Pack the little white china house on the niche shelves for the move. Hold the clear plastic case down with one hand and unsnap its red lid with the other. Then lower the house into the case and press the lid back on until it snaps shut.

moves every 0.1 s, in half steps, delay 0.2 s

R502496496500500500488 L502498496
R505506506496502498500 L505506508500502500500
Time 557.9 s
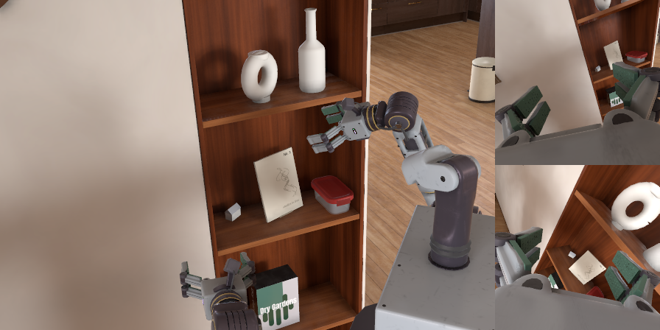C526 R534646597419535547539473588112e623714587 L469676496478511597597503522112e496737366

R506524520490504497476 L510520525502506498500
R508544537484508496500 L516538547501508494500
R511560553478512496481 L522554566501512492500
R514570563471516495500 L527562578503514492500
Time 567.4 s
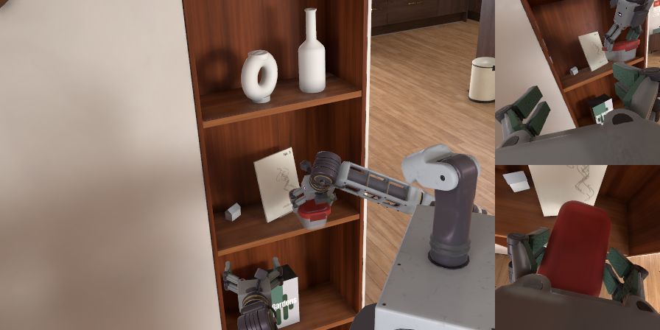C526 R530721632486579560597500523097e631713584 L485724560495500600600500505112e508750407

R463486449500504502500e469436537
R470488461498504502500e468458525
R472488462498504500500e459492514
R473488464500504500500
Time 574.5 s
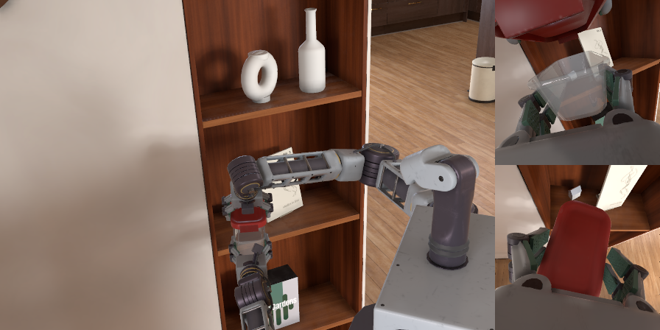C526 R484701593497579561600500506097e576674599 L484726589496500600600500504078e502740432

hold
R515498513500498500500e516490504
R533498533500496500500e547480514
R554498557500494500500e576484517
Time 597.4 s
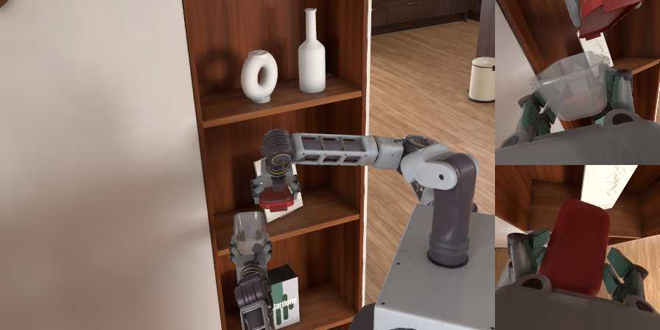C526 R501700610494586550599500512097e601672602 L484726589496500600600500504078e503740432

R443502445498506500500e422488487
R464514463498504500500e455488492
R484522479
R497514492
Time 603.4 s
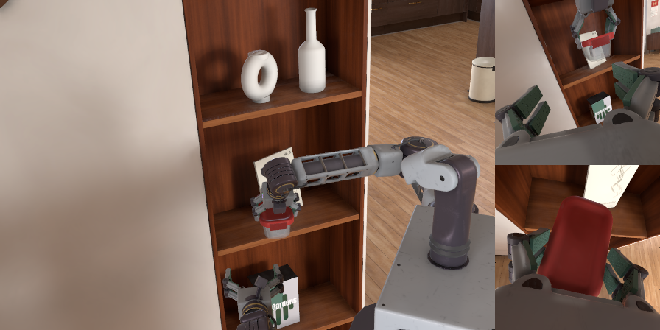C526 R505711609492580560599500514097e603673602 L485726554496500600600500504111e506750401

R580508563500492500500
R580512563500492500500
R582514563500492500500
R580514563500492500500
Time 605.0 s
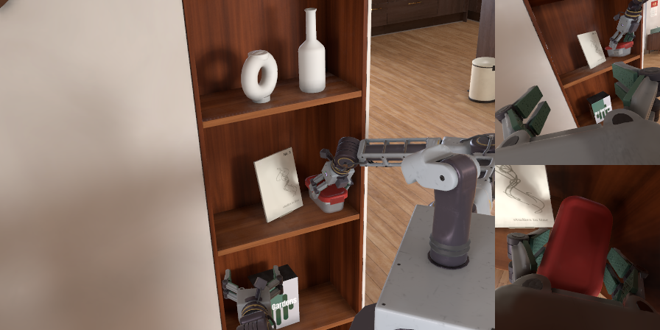C526 R548731671480581555594499535097e647668588 L485727554496500600600500504111e505750399

R498516498500498500500
R500506496
hold
hold
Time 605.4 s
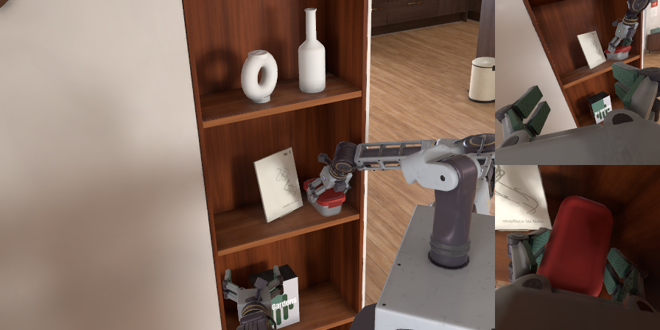C526 R547736673480581555593499536097e644669590 L485726554496500600600500504111e505750399

hold
hold
R500498496 L500498498
hold
L500498498
hold
hold
R500500496500500500510
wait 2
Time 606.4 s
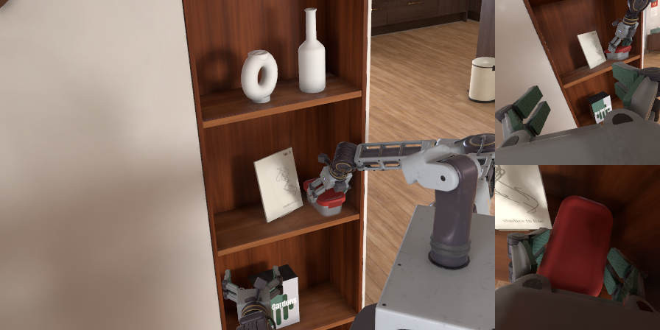C526 R547736673480581555593499536097e644669590 L485727554496500600600500504111e505749399

R502494498
R502490496
R505476487
R508462479
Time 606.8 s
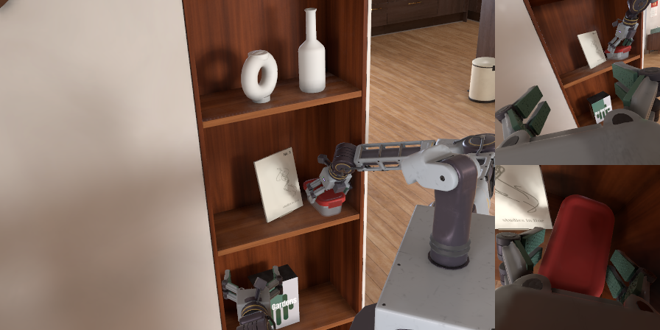C526 R547737673480581554593499536107e644669590 L485727554496500600600500504111e505749399

R512450473e519504490
R511442467
R510438459
R509438447500500500503
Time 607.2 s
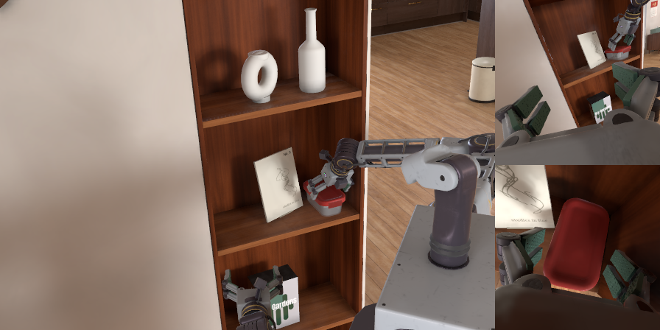C526 R548731670480581555593499536107e647668588 L485727554496500600600500504111e505749399

R508432437
R509428429500500500503
R509432429
R508438435
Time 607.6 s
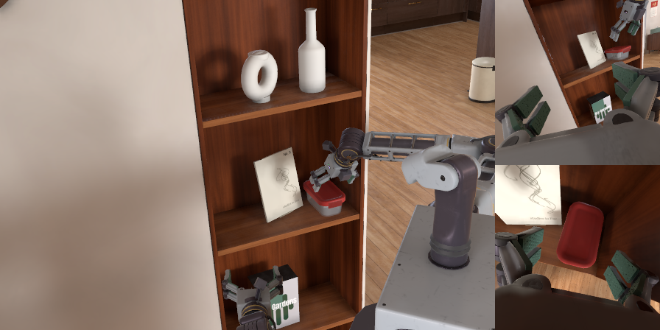C526 R550718659479581555593499536110e653667584 L485727554496500600600500504111e505749399

R505450451
R503464466e504504498
R502482482e498510502
R501492492e498504502
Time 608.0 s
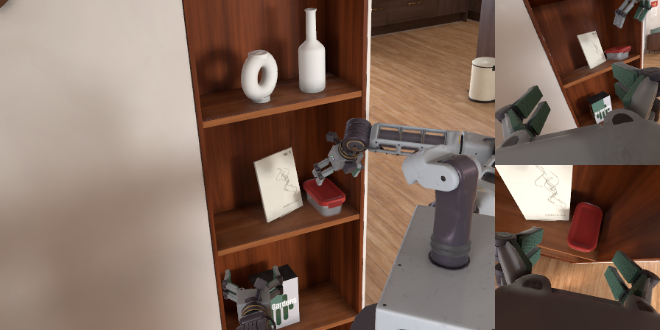C526 R551705647479581555593500536111e658667580 L485727554496500600600500504111e505749399

hold
hold
hold
hold
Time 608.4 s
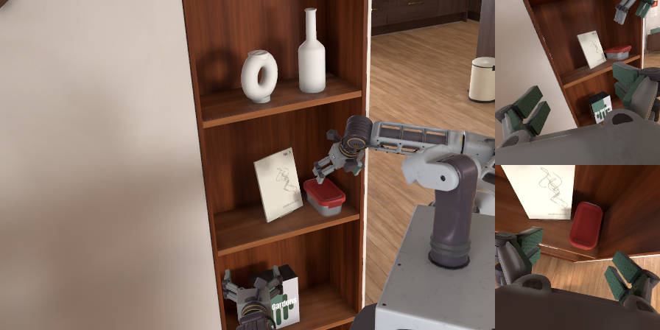C526 R551704645480581555593499536111e658667580 L485727554496500600600500504111e505749400

hold
hold
hold
hold
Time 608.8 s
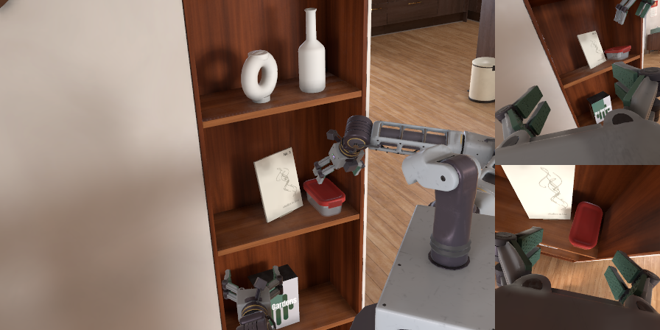C526 R551703645480581555593499536111e658667580 L485727554496500600600500504111e505749399

hold
hold
hold
hold
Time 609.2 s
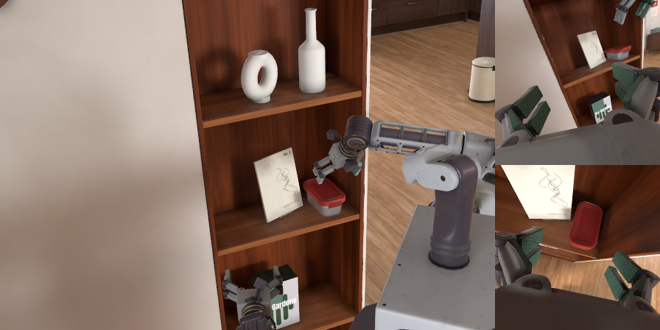C526 R551703645480581555593499536111e658667580 L485727554496500600600500504111e505749399

done
